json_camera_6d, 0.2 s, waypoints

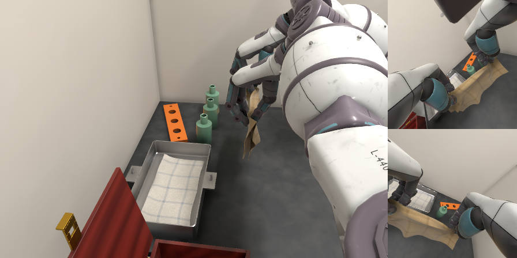R 161 -117 892, 4 83 56, -93 -18 33, 0, tips 7 59 149, 26 59 153, 5 80 153. L 137 -29 761, 4 82 57, 90 21 -37, 0, tips 23 -54 151, 29 -71 155, 6 -69 152. Base. Camera 622, -3 -82 -57
{"right": {"position": [0.161, -0.117, 0.892], "rotation": [-0.373, 0.530, -0.762, -0.927, -0.178, 0.330], "gripper": 0.000, "thumb": [0.007, 0.059, 0.149], "index": [0.026, 0.059, 0.153], "middle": [0.005, 0.080, 0.153]}, "left": {"position": [0.137, -0.029, 0.761], "rotation": [0.424, -0.530, 0.734, 0.904, 0.209, -0.372], "gripper": 0.000, "thumb": [0.023, -0.054, 0.151], "index": [0.029, -0.071, 0.155], "middle": [0.006, -0.069, 0.152]}, "base": [0.000, 0.000, 0.000]}

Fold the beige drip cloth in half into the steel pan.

{"right": {"position": [0.131, -0.095, 0.850], "rotation": [-0.370, 0.531, -0.762, -0.928, -0.177, 0.327], "gripper": 0.000, "thumb": [0.023, 0.075, 0.144], "index": [0.029, 0.046, 0.148], "middle": [0.006, 0.075, 0.151]}, "left": {"position": [0.107, -0.006, 0.719], "rotation": [0.424, -0.530, 0.734, 0.905, 0.210, -0.371], "gripper": 0.000, "thumb": [0.024, -0.069, 0.145], "index": [0.029, -0.053, 0.148], "middle": [0.006, -0.067, 0.151]}, "base": [0.000, 0.000, 0.000]}
